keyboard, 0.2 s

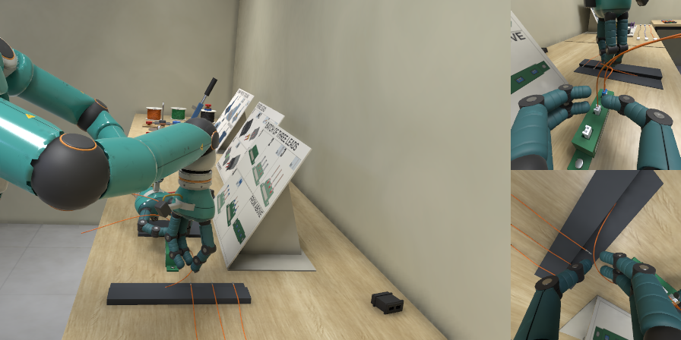R -88 384 881, 0 100 1, -78 -1 62, 10, tips 0 -14 146, 12 13 147, -12 13 146. L -137 378 1007, 54 29 -79, -84 9 -53, 12, tips 0 15 129, 12 -14 131, -12 -15 130. Base. Camera 435, 2 22 98, 100 -9 0

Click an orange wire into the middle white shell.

R> d5 f1 s2 j1 L> r2 i9 e1 j4 x1
